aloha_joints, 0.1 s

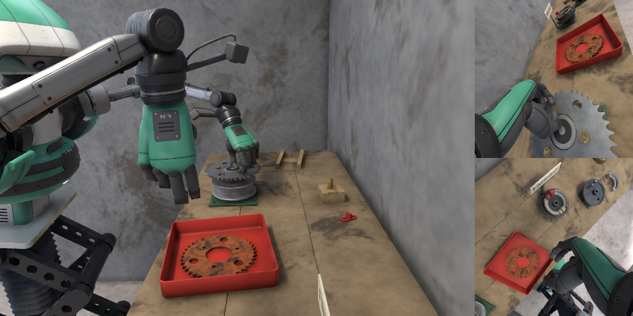R joints 115 74 -80 104 -77 111 -56, 449 -311 1059, 0 65 -76, -1 -76 -65, 39, tips 16 19 124, 24 74 125, 6 73 125, -10 40 66, -22 39 60. L joints 108 42 -103 92 111 -48 -25, 558 69 910, -1 0 -100, -39 92 0, 3, tips 18 -33 106, 18 -58 108, 6 -44 74, -10 -41 66, -22 -39 60. Torso joints 201. Base. Camera 496 -802 1249, 6 95 -32, 99 -9 -7
[1.893, 0.735, -1.792, 1.602, 1.937, -0.844, -0.433, 0.03, 0.018, -0.033, 0.106, 0.018, -0.058, 0.108, 0.006, -0.044, 0.074, -0.010, -0.041, 0.066, -0.022, -0.039, 0.060, 2.003, 1.292, -1.399, 1.817, -1.337, 1.929, -0.976, 0.41, 0.016, 0.019, 0.124, 0.024, 0.074, 0.125, 0.006, 0.073, 0.125, -0.010, 0.040, 0.066, -0.022, 0.039, 0.060, 0.201, 0.000, 0.000, 0.000]

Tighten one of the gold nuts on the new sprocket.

[1.878, 0.731, -1.775, 1.585, 1.959, -0.863, -0.488, 0.04, 0.018, -0.030, 0.106, 0.019, -0.055, 0.108, 0.006, -0.044, 0.075, -0.010, -0.041, 0.066, -0.021, -0.040, 0.059, 2.003, 1.292, -1.399, 1.817, -1.337, 1.929, -0.976, 0.41, 0.015, 0.019, 0.124, 0.024, 0.073, 0.125, 0.006, 0.073, 0.125, -0.010, 0.040, 0.065, -0.021, 0.039, 0.059, 0.201, 0.000, 0.000, 0.000]
